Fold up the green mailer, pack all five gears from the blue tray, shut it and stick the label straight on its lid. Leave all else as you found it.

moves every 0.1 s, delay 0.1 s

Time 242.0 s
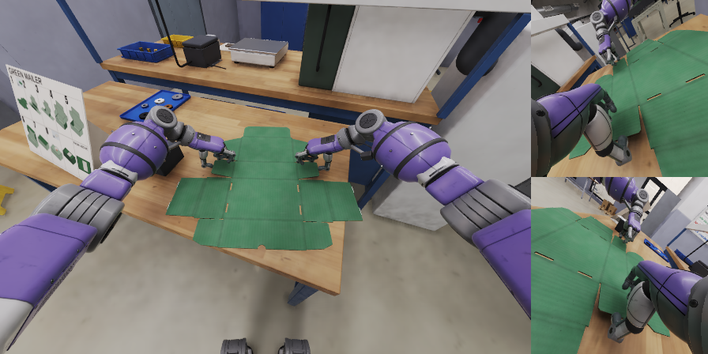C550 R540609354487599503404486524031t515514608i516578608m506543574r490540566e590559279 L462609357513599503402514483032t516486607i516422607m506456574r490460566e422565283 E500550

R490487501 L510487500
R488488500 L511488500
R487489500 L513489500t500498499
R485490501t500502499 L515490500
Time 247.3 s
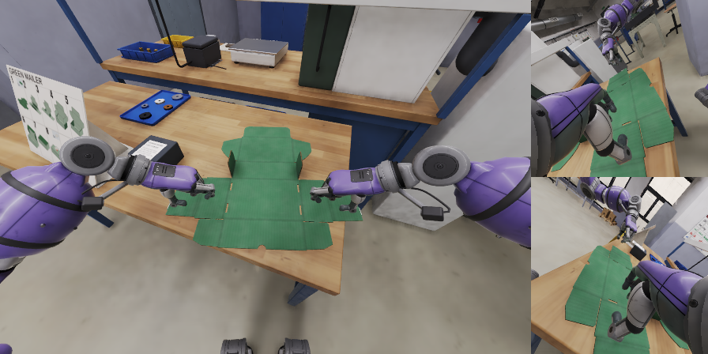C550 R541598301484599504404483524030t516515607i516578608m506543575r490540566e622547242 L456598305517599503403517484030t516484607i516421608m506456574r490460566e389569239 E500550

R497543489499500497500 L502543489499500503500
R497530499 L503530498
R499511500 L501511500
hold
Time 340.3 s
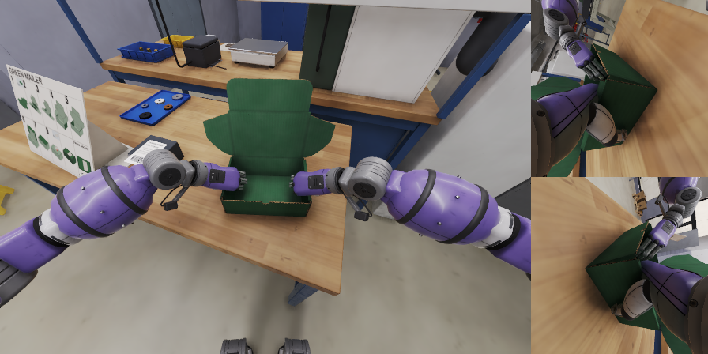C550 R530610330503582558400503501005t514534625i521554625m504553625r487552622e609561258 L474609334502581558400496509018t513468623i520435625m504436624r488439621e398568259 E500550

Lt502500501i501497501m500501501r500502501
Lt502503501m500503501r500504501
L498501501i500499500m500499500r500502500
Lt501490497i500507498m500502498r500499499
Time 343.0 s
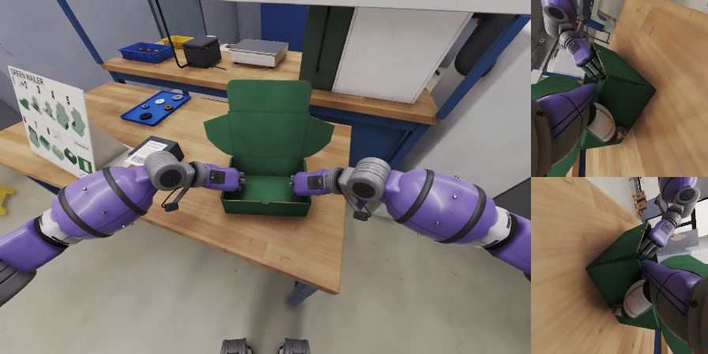C550 R530611331503582558400503501005t514534625i521554625m504553625r487553622e608562259 L474610335501582557400496507006t513464623i521443623m504443623r488443621e397568260 E500550

Lt504488496
Li500502500
hold
hold
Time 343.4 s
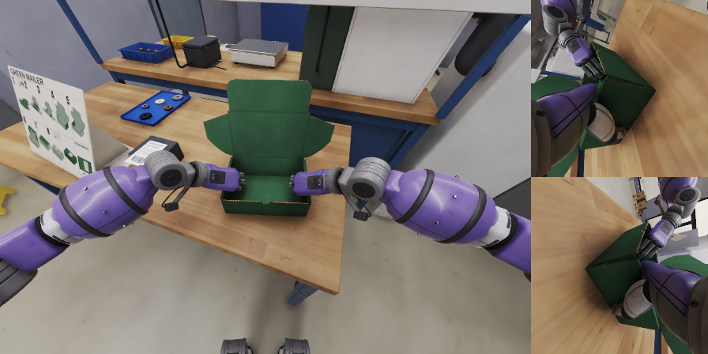C550 R530611331503582558400503501005t514534625i521554625m504553625r487552622e608561259 L474610334501582557400496507006t512464623i521443624m504443624r488443621e398568260 E500550

hold
hold
hold
hold
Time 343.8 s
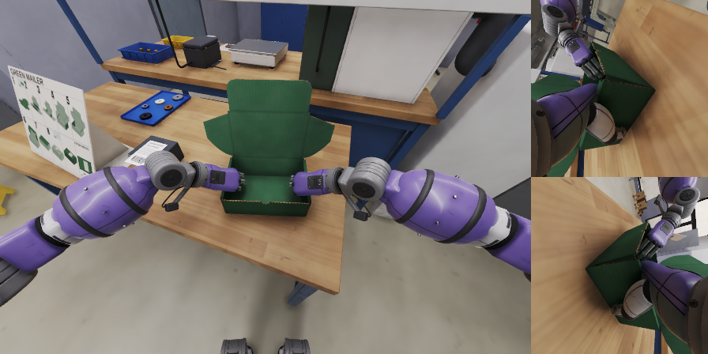C550 R530611331503582558400503501005t514534625i521554625m504553625r487552622e608561258 L474610334501582557400496507006t512464623i521443624m504443624r488443621e398568260 E500550

Li500501499
hold
hold
hold
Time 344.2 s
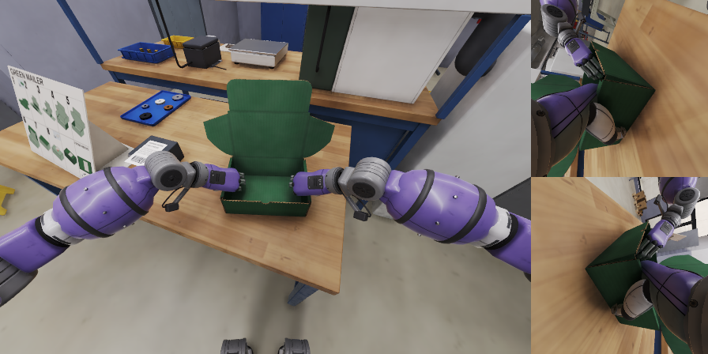C550 R530611331503582558400503501005t514534625i521554625m504553625r487552622e608561258 L473611334500582557400496507006t512464623i521443623m504443624r488443621e398568260 E500550

hold
L500507499t502494499i500501500
L501498500t500501500i500501500
L502497500i500499500m500499500r500499500
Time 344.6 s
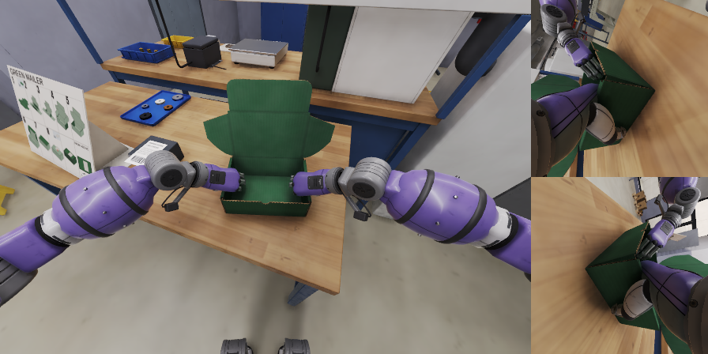C550 R530610330503582557400503501005t514533625i521554625m504553625r487552622e609561258 L474610334500582557400495507008t512465623i521443624m504443624r488443621e398567259 E500550

Lm500498500r500498500
Lt500499499i500499500
Li500501500
hold
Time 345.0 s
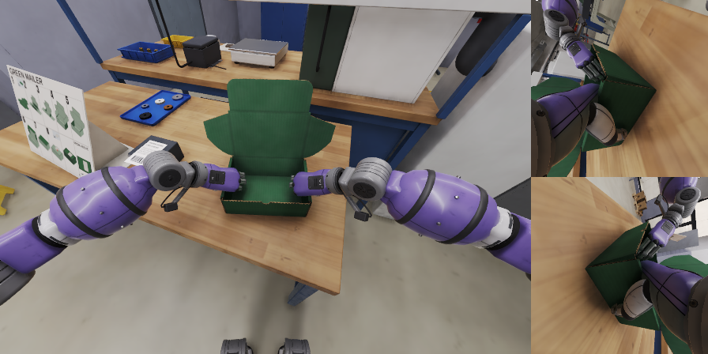C550 R530610330503582558400503501005t514533625i521554625m504553625r487552622e609561258 L474609334502581558400497509011t513468623i521443623m504441624r488442621e397567259 E500550

hold
Lt499497500
L499500501
Lt499497499
Lt499497499
Lt499497499
hold
Lt502502501i500495502m500502502r499503501
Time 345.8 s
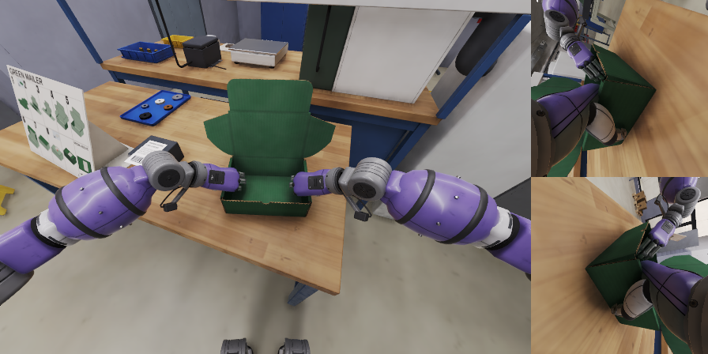C550 R530610330503582558400503501005t514533625i521554625m504553625r487552622e609561258 L474609334502581559400497509009t512466623i521443624m504441624r488442621e397567259 E500550

hold
Lt502503501m500503501r500504500
Lm500505500r500506500
Lm500506500r500505500
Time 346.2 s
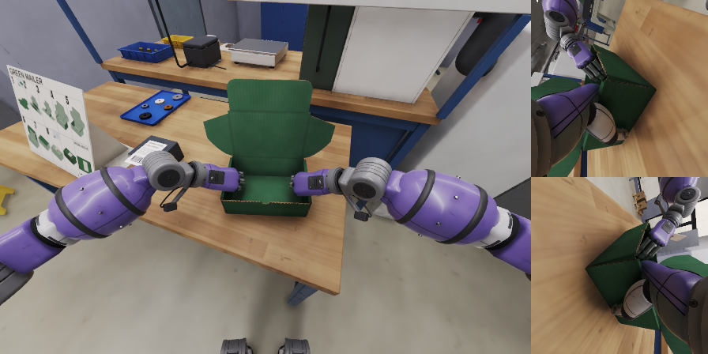C550 R530610330503582558400503501005t514533625i521554625m504553625r487552622e609561258 L474609334503581559400497509013t515469624i521438626m504444626r487445622e397567259 E500550

Lt501495499i500503499m500502499r500502499
Lt502482495i499510497m500504497
L499501501t503472489i499516494m501507495
Lt503472487i499515494m501509495r501506498
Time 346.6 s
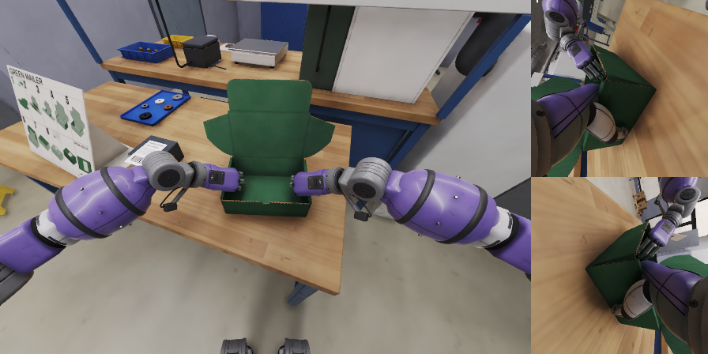C550 R530610330503582558400503501005t514533625i521554625m504553625r487552622e609561258 L474609334503581559400497509004t515464623i520444624m504445625r487446622e397567259 E500550

Lt503472488m501511495r501507497
Lt503473488i500513495
L500504500t502477490i500510496m500510495
L499510500t502480492i500508497m500508496r501505498
L498515500t502482493i500506497
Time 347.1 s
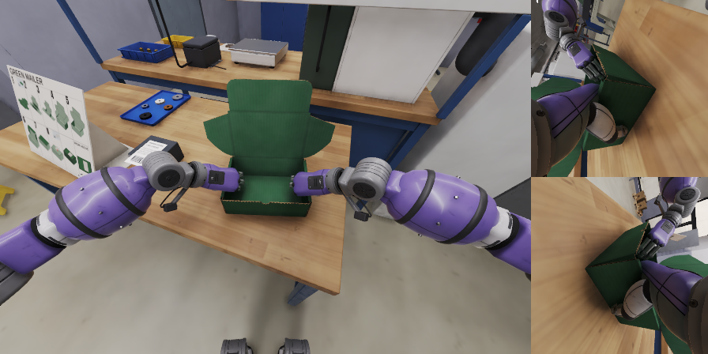C550 R530611331503582558400503501005t514533625i521554625m504553625r487552622e609561258 L474610334503580559400497509004t515464623i521445624m505446625r487447622e397567259 E500550

L497519500t502483494i500505498m500506497
L496521500t502483494r501503499
Lt502484495m500505498
Lt502485495i500504499
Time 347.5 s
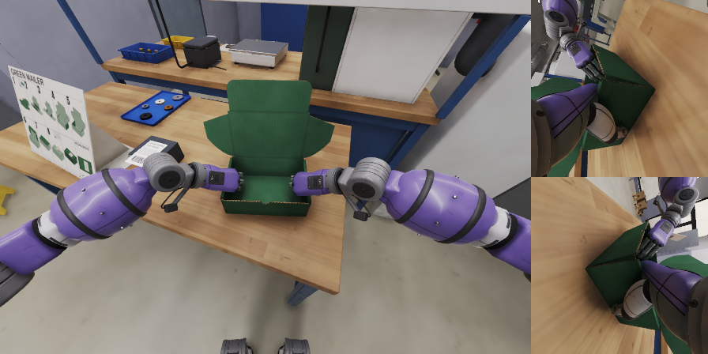C550 R530611331503582558400503501005t514534625i521554625m504553625r487553622e608562259 L474610335503581559400497508004t514465623i521445623m504446625r488446622e397568259 E500550

Lm500505498r500503499
hold
Lt503486496
hold
Lt502493498i500502499m500502499r501502499
L497518501t500499500i500499500m501500500r501500500
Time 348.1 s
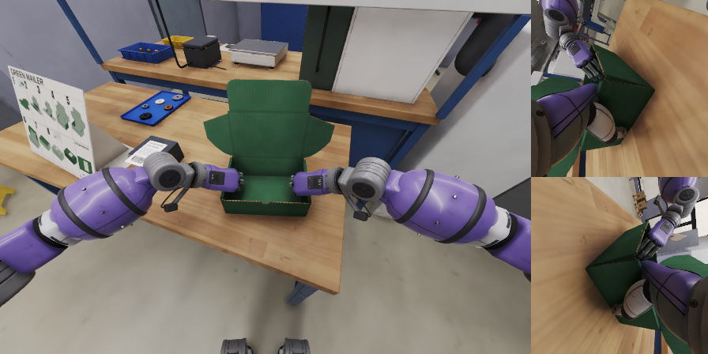C550 R530611331503582558400503501005t514534625i521554625m504553625r487553622e608561259 L474610334503581558400497508005t513465624i521445624m504446625r487446622e397568259 E500550

L497517501t500501500m500499500r500499500
Lt500501500i500498500m500498500r500498500
L497516501t501501499i500498500m500498500r499497500
Lt501501499i500498500m500498500
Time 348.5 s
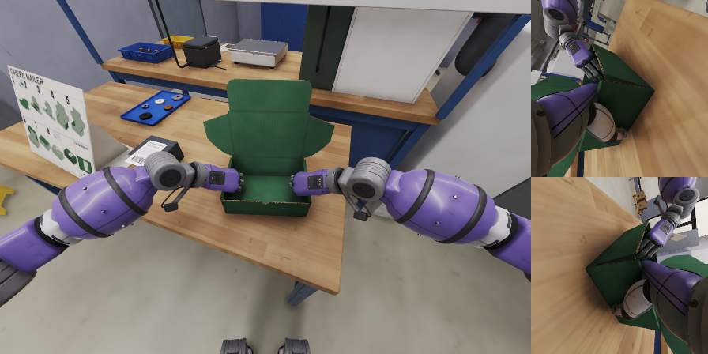C550 R530611331503582558400503501005t514534625i521554625m504553625r487553622e608561258 L474611334502582557400497508009t512467624i521443624m504444625r487444622e397568259 E500550

Li500500501r500499500
Li500501500
Li500501500
L497513501t501502501i500497500m500494500r500494500
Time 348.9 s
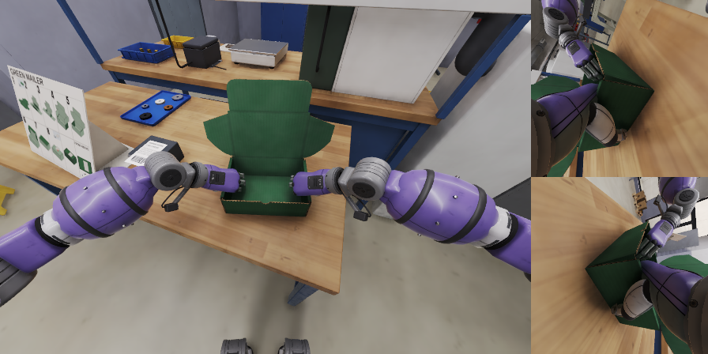C550 R530611331503582558400503501005t514534625i521554625m504553625r487553622e608561258 L474611334502583556400497508010t513468623i521443624m504442625r487443622e397568259 E500550

L498506500i500495501r500493500
L498501499
L498498500i500497501
L498497501
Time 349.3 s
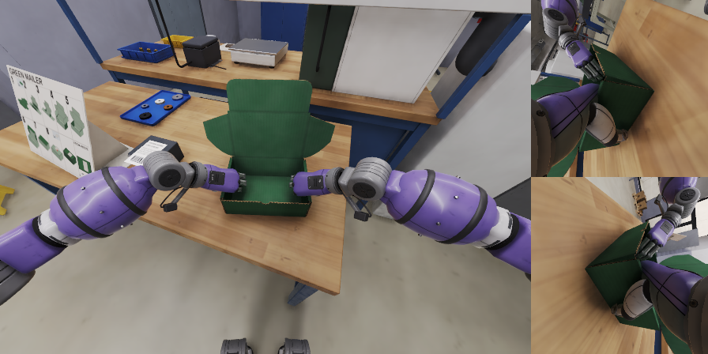C550 R530610330503582558400503501005t514533625i521554625m504553625r487552622e609561258 L473610333502582557400496509018t514470624i521438625m504436625r487436622e397567259 E500550

L499498501
Lt501500501
hold
hold
R501504501501500500500 L501502500t500496500i500504500m500504500r500505500
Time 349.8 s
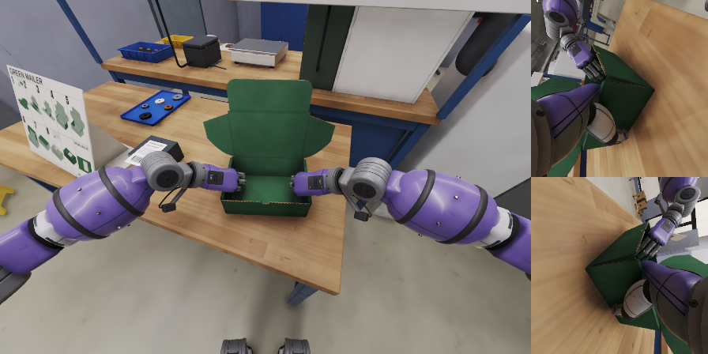C550 R530610330503582558400503501005t514533625i521554625m504553625r487552622e609561258 L473609334503581559400497509018t515470625i521437626m504436625r487436622e396567258 E500550

R500501501500500500500t501510497i500495498m500496498 L502503499t500493500i500505500m500505500r500506500
R500500501 Li500506500m500505500r500506500
R500501500t500509497 Lt500494500i500506500m500505500r500506499
R502501498501501500500m500497498r501498499 L502501501500502500500t500499499i500506500m500505500r500506499
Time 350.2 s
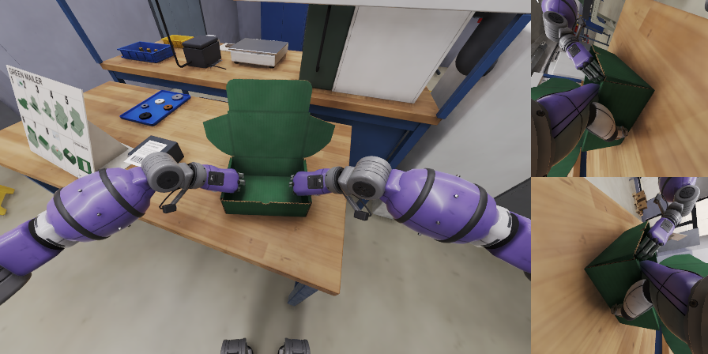C550 R530610330503582557400503501005t515533625i522554625m504553625r487552622e608561258 L474610333503581558400497509007t515465625i521443626m504443626r487444622e396567258 E500550

R505501496501503500500i499496498 L505501503500504500500i500501499m500505500r500506500
R508500493501506500500 L510502506500506500500r501500500
R512500489500509500500 L513502508500509500500t501491498i499505498m500500499r501501500
R513501487500511500500t500509498r500499499 L516501509500511500500t501486497i499508499m500501499r501502499
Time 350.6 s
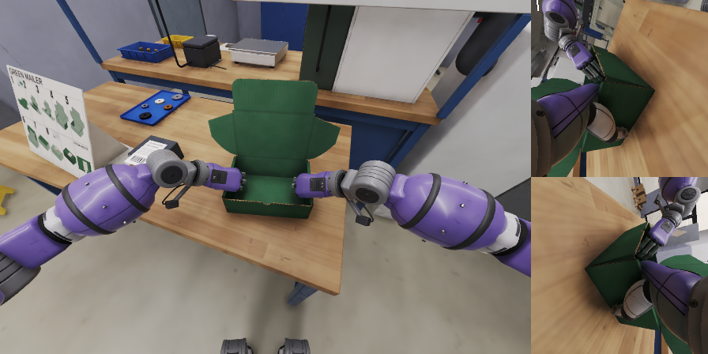C550 R533610327508582557401504509005t515533624i521554625m504553625r488552622e610561254 L477610335508581558402497518006t515466625i521444625m504445626r488446622e399568262 E500550

R514501486501512500500 L518501509501512500500r500502499
R513500487501512501500 L518501508501511500500i500507498m500502499
R511500488501511501500 L517501508500511500500
R508501492501507500500 L512502506500508500500
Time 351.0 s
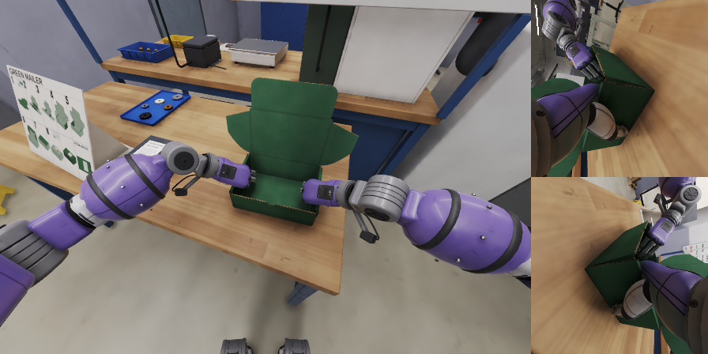C550 R539610321518582554404503528006t514533625i521554625m504553625r488553621e613562247 L486610339518581555407497536005t515465625i521445626m504445625r487446622e406568268 E500550

R505501495501504500500 L508502504500505500500
L504502502
R501501499500501500500
hold
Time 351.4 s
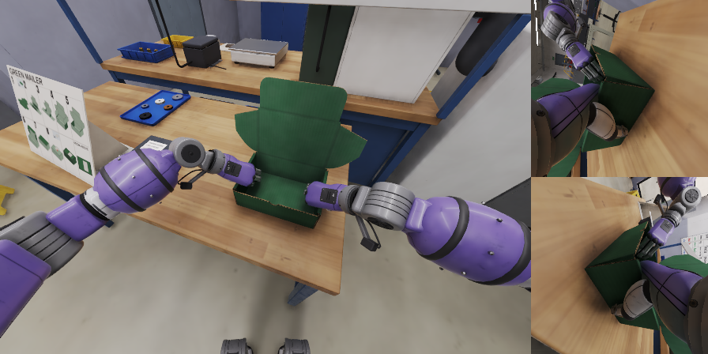C550 R540610320520582553405503531005t514533625i521554625m504553625r488553621e614562246 L487610340520581555408497538005t515465625i521445626m504445625r487446622e408569270 E500550

hold
R500500500t500507498i500497499m500498499r500499500 L500500499t501491497i499506498r500501500
R500499500500500500500t500502500i500499500m500499500r500499500 L500499499t500497499i500502499m500501500
Rt500499500i500501500m500501500r500501500 L500499499t500501500i500499500m500499500r500499500
R499499500t500499500i500501500m500501500 L500499499t500501500i500499500m500498500
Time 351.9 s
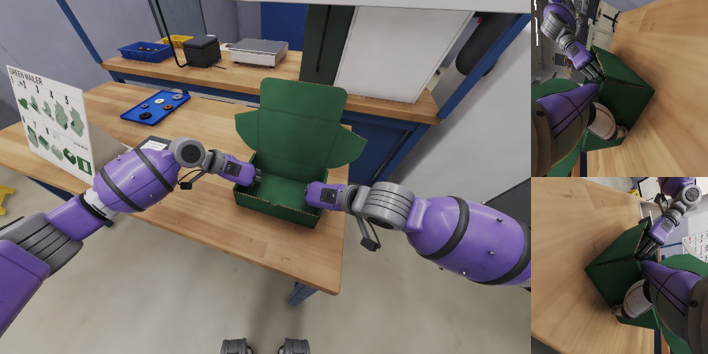C550 R540610320520582553405504531007t514532625i521555625m504554625r487553622e614562246 L487609339520581555408497538007t515466625i521444626m504444626r487446622e408569270 E500550

R499497498t500498500i500502500m500502500r500502500 L499496498t500501500i500498500m500498500r500498500
R498493496t500498500i500503500m500503500r500503500 L498491495t500502500i500498500m500497500r500497500
R498487494t500495500i500506500m500507500r500508500 L496475490t500505500i500493500m500495500r500493500
R498482493t500495499i500509500m500511500r500508500 L494460484t500508499i500490499m500491500r500492499
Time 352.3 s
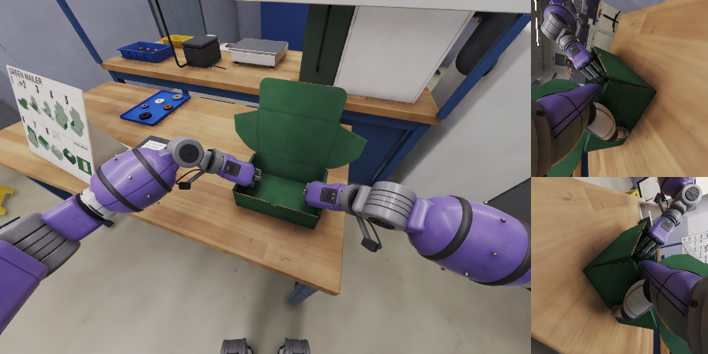C550 R540608319520582553405503531012t514530625i521557625m504557625r487556621e614561246 L487607337520581555408497538012t515468625i521442626m504442625r487443622e405567269 E500550

R497480493t501497499i500508500r500509500 L490454481499499500500t500505499i500492499r500491500
R497481493r500506500 L486459478497497500500t500502499
R497481492t501500500r500504500 L477466475494492499500i500499500e473478484
R498481492t500501500 L469476472492488498500t500501500i500499500m500498500r500497500e470477476
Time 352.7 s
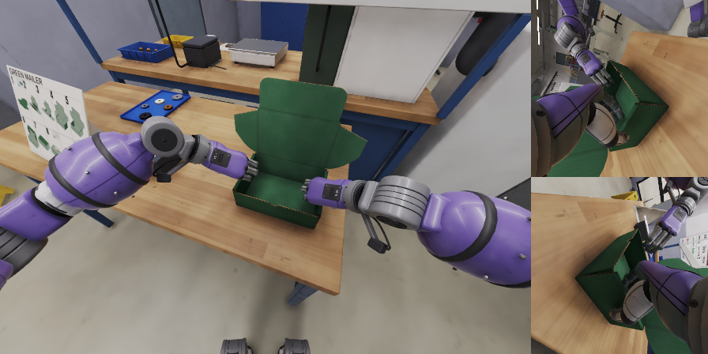C550 R539600316520582553405503531025t515526624i521566625m504567625r487566621e616558246 L482588329518582554406497535026t515474624i521433625m504433626r487433622e396558265 E500550

R498480493499501500500 L463482471490486498500t500507500i500493500m500493500r500493500e467476468
R499480493498502501500 L461487470490486498500t500508500i500492500m500492500r500492500
R501480496496507504500 L460489471490486498500t500506500
R505480500493511507500 L459491471490486499500
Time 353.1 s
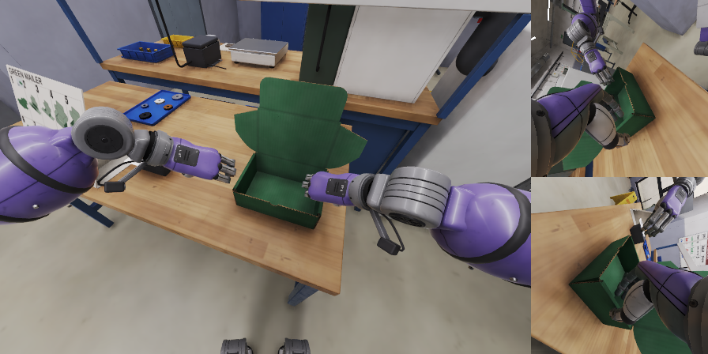C550 R538590313521584550406502535025t515527624i521566625m504567625r487567621e617555247 L464580314509589544401504512040t515481624i521425625m504426626r487425622e382547250 E500550

R507481501491513508500 L460493470490486499500
R509481501491514508500t500497500i500503500m500503500r500503500 L460495469490486498500
R511482499491514508500t500491500i500509500m500509500r500509500 L461499468490486498500
R513484497491514507500t500486500i500514500m500513500r500512500 L462502468490486499500
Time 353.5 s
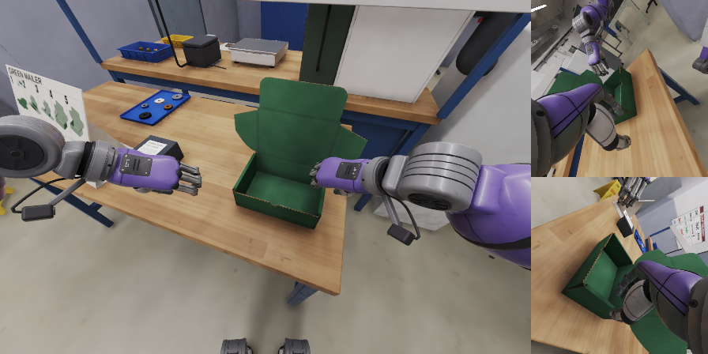C550 R541583312519591537414497551028t515525624i521568625m504569625r487569621e618552248 L449578303504594534400507494042t515482624i521425625m504425626r487424622e374526230 E500550

R515485496491514507500t500485500i500515500m500515500r500515500 L462504467490486499500
R515485494491514508500t500489500 L462504467491486499500e509453459
R515485493491514508500i500505500 L461504467490486499500
R515486492491514508500 L461504467490486499500
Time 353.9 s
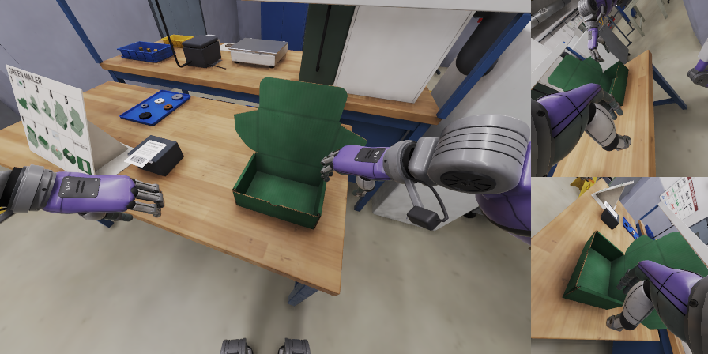C550 R547577309514597521427496568060t515509624i521584625m504585625r487585622e621545244 L432580288500598521404506472042t515482624i521425625m504425626r487424622e377505212 E500550

R514486491492514507500 L462504468490486499500
R514485490492514507500 L461504467490486499500
R514485491491513508500 L461504466490486499500
R514487493491512508500 L464504469491487499500
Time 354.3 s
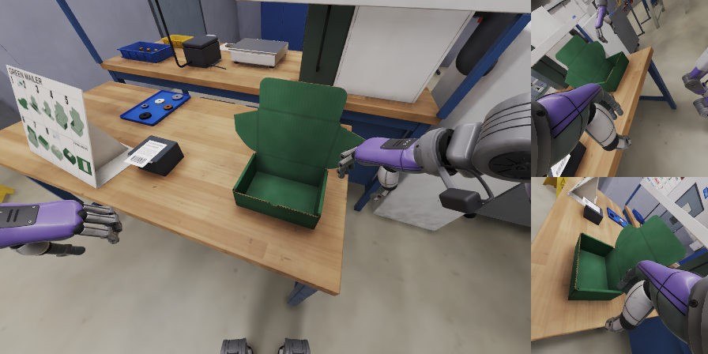C550 R553570305504600505444498583062t515508624i521585625m504586625r487586621e624537238 L414582272499600505414502450042t515482624i521425625m504425626r487424622e384497198 E500550

R509492496494508505500 L477503480494492499500
R503497499498503501500 L492501493
hold
L500500501
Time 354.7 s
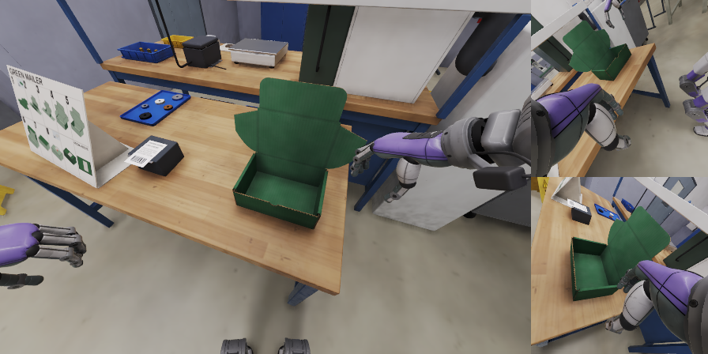C550 R556568303500600500451500587062t515508624i521585625m504586625r487586621e625534236 L408583267501600500417501444042t515482624i521425625m504425626r487424622e386496193 E500550

hold
B500501500
B501503500
B502506500
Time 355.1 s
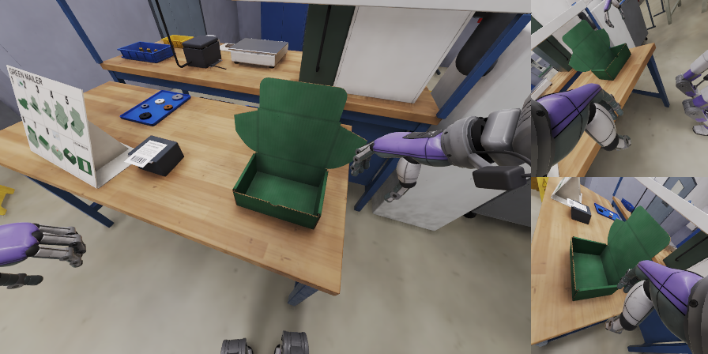C550 R556568303500600500450500587062t515508624i521585625m504586625r487586621e625534236 L408583267500600500417500444042t515482624i521425625m504425626r487424622e385496194 E500550

B503509500
B504511500
B505513500
B506515500
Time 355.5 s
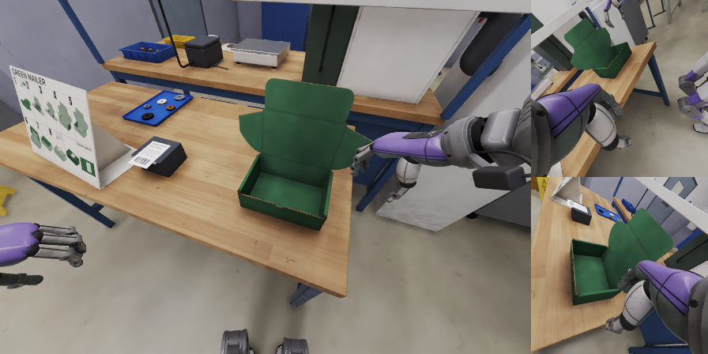C550 R556568303500600500450500587062t515508624i521585625m504586625r487586621e625534236 L408583267500600500417500444042t515482624i521425625m504425626r487424622e386496194 E500550

B507518500
B508520500
B508522500
B509524501
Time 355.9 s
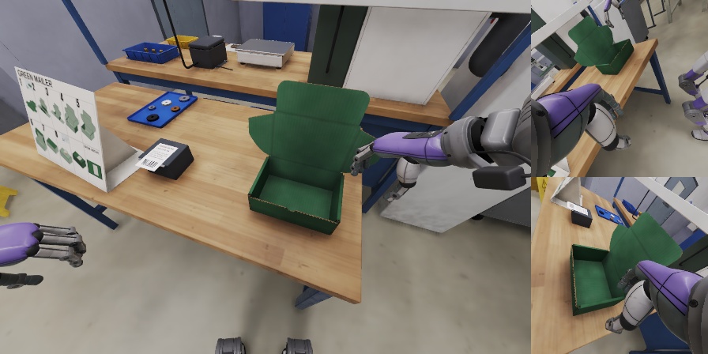C550 R556568303500600500450500587062t515508624i521585625m504586625r487586621e626534236 L408583267500600500417500444042t515482624i521425625m504425626r487424622e387496193 E500550

B510526501
B511528500
B511530500
B511532500
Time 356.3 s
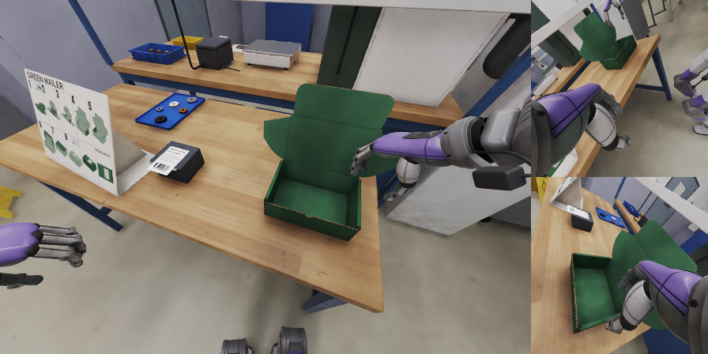C550 R556568303500600500450500587062t515508624i521585625m504586625r487586621e625534236 L408583267500600500417500444042t515482624i521425625m504425626r487424622e386496194 E500550

B512533500
B513535500
B514535500
B514536500
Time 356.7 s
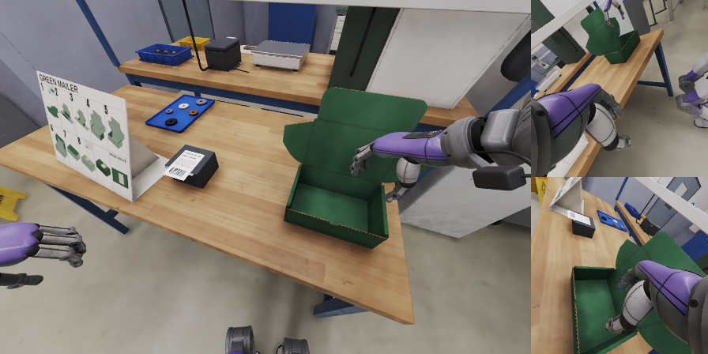C550 R556568303500600500450500587062t515508624i521585625m504586625r487586621e625534236 L408583267500600500417500444042t515482624i521425625m504425626r487424622e386496194 E500550

B514538501
B514539501
B515539500
B515540500
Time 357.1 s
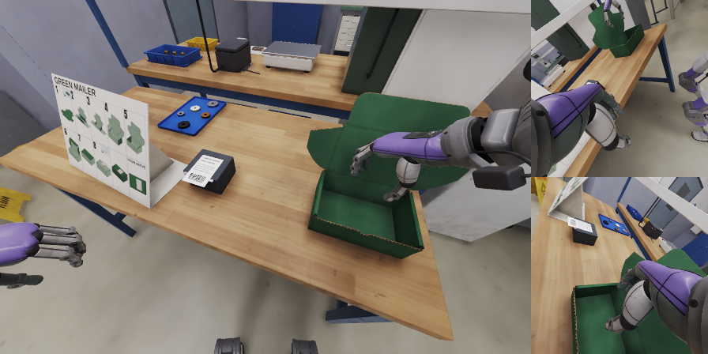C550 R556568303500600500450500587062t515508624i521585625m504586625r487586621e627534236 L408583267500600500417500444042t515482624i521425625m504425626r487424622e388496193 E500550

B515541500
B515542500
B516541500
B516541501
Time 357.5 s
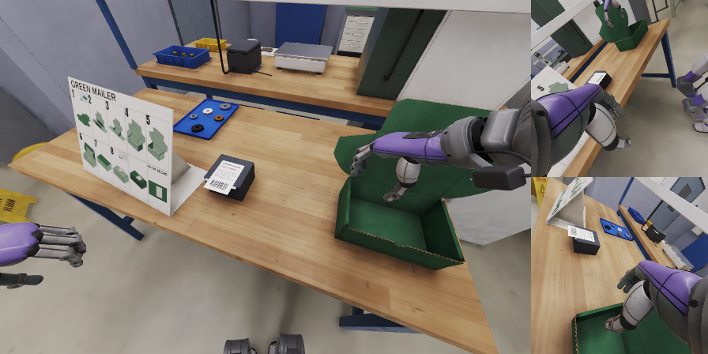C550 R556568303500600500450500587062t515508624i521585625m504586625r487586621e626534236 L408583267500600500417500444042t515482624i521425625m504425626r487424622e386496194 E500550

B515541501
B515542500
B515541500
B516541500
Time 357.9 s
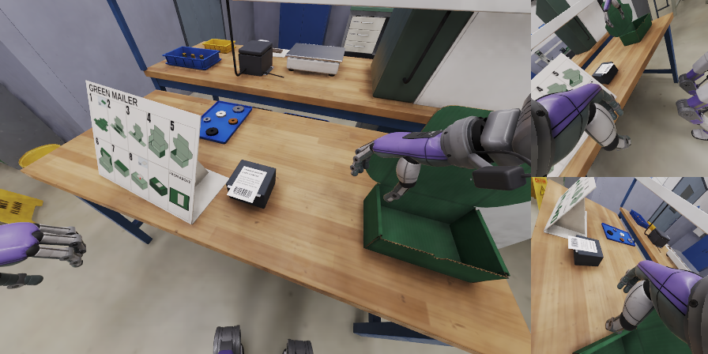C550 R556568303500600500450500587062t515508624i521585625m504586625r487586621e625534236 L408583267500600500417500444042t515482624i521425625m504425626r487424622e386496194 E500550

B515540501
B514538500
B514538500
B514537500
